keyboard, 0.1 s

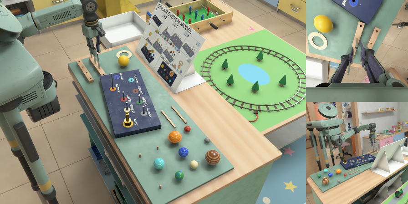R -287 888 1309, 0 100 0, -70 0 -72, 21. Base. Camera 1029, 0 69 73, 100 0 0

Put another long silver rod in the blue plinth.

> f7 s1
